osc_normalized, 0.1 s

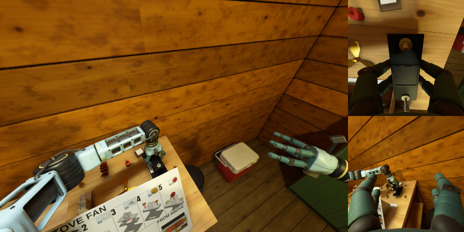R 438 -328 370, 60 80 -7, 73 -58 -37, 112, tips 19 -66 131, 19 66 131, -19 66 131, -19 -66 131. L 515 137 108, -1 0 -100, 57 -82 0, 32, tips 19 23 129, 19 -25 130, -19 -25 130, -19 24 130. Base. Camera 140 5 713, 78 5 -62, 7 -100 0

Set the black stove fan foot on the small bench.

[0.000, 0.000, 0.000, 0.000, 0.000, 0.000, -1.00, 0.000, 0.000, 0.000, 0.000, 0.000, 0.000, 0.000, 0.000, 0.000, 0.000, 0.000, 0.000, 0.002, -0.003, -0.019, 0.000, 0.001, -0.121, 0.69, 0.000, 0.000, 0.000, 0.000, 0.000, 0.000, 0.000, 0.000, 0.000, 0.000, 0.000, 0.000, 0.000, 0.000, 0.000]
